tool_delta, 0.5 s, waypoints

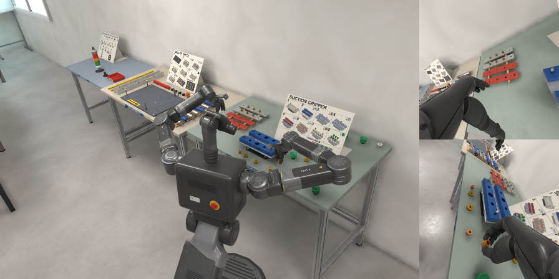R 260 1130 1435, 0 100 0, -20 0 98, 8, tips 15 34 124, 23 59 125, 6 56 125, -10 42 57, -22 42 52. L -43 1021 1812, 0 100 0, -39 0 -92, 96, tips 15 12 123, 21 -106 124, 4 -106 125, -13 -107 122, -28 -104 102. Base. Camera 2066, -6 55 83, 99 11 0

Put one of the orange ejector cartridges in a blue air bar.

R504589440500500499492t500505498i500497499m500496498r499501500l501500500 L500499501 B500500500
